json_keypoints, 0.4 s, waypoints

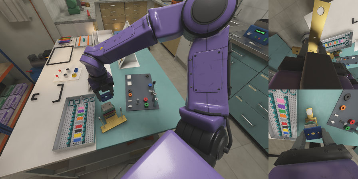R 457 -151 177, 0 0 -100, -14 -99 0, 55. L 521 320 316, 0 0 -100, 51 -86 0, 34. Base. Head -40 49. Camera 110 -49 600, 51 -42 -75, -64 -77 0
{"right": {"points": [456.4, -151.3, 296.6, 462.0, -114.2, 176.6, 451.9, -188.7, 176.7]}, "left": {"points": [521.1, 319.8, 435.5, 534.6, 296.6, 315.5, 507.2, 342.7, 315.5]}, "base": [0.0, 0.0, 0.000], "head": [-0.698, 0.850]}

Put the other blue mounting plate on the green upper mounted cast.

{"right": {"points": [447.3, -137.3, 301.1, 452.8, -102.9, 181.2, 441.0, -171.1, 181.1]}, "left": {"points": [521.3, 318.5, 436.6, 532.7, 298.9, 316.5, 509.4, 338.0, 316.6]}, "head": [-0.696, 0.850]}
